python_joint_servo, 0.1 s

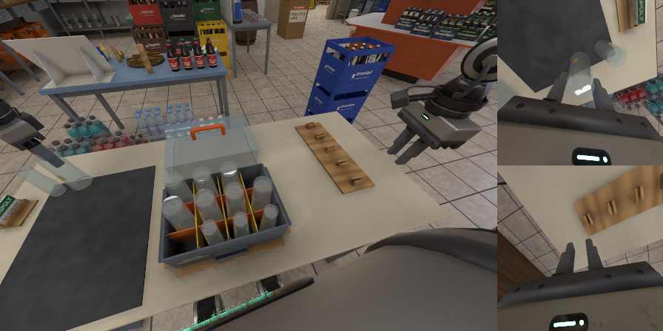R joints 80 109 -75 124 -84 92 -58, 257 -452 172, 1 0 -100, 96 -29 0, 22. L joints 104 42 -120 57 110 -79 -33, 560 379 133, 0 0 -100, 69 72 0, 46. Torso joints 393. Base. Head -19 50. Camera 113 -24 461, 60 -21 -77, -32 -95 0
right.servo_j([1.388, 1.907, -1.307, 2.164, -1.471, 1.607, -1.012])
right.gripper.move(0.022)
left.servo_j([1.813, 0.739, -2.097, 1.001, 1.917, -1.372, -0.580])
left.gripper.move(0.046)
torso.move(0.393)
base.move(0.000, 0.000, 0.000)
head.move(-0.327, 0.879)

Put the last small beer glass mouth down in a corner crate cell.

right.servo_j([1.389, 1.908, -1.307, 2.164, -1.470, 1.607, -1.014])
left.servo_j([1.919, 0.742, -2.132, 1.082, 1.945, -1.419, -0.520])
left.gripper.move(0.035)
